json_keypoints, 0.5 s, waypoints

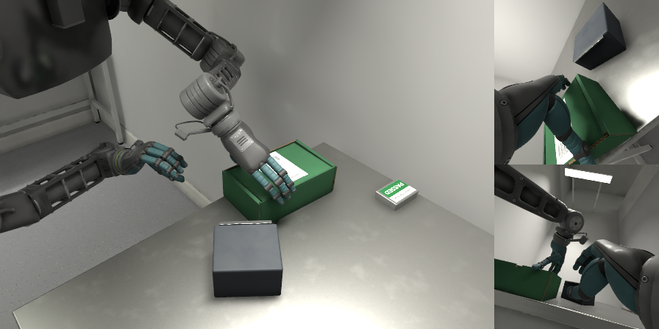R 404 -45 67, 95 8 -31, 32 -22 92, 36, tips 15 21 124, 21 73 125, 4 72 125, -13 73 122. L 576 13 63, 19 37 -91, -90 44 -1, 96, tips 15 36 106, 21 -130 107, 4 -130 108, -13 -131 104. Camera 882 -613 630, -38 70 -60, 88 48 0
{"right": {"points": [290.0, -55.2, 103.9, 394.7, -39.0, 41.0, 412.7, -51.6, 92.6], "thumb": [14.7, 21.1, 123.9], "index": [21.1, 72.5, 125.1], "middle": [4.0, 72.0, 125.1], "ring": [-12.8, 72.9, 121.7]}, "left": {"points": [552.9, -31.3, 172.3, 524.0, 38.9, 62.7, 628.1, -12.3, 63.9], "thumb": [15.3, 36.3, 106.3], "index": [21.0, -129.9, 107.2], "middle": [3.8, -130.1, 108.2], "ring": [-12.7, -130.8, 104.3]}}

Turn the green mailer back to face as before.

{"right": {"points": [289.9, -54.8, 103.7, 394.6, -38.5, 40.6, 412.6, -51.2, 92.5], "thumb": [14.8, 20.9, 123.9], "index": [21.1, 72.6, 125.1], "middle": [4.0, 71.4, 125.0]}, "left": {"points": [553.4, -31.1, 167.0, 524.1, 38.4, 57.1, 628.2, -12.7, 58.2], "thumb": [14.8, 28.5, 113.0], "index": [21.0, -119.9, 114.7], "middle": [3.8, -121.1, 115.7], "ring": [-12.7, -121.8, 111.8]}}
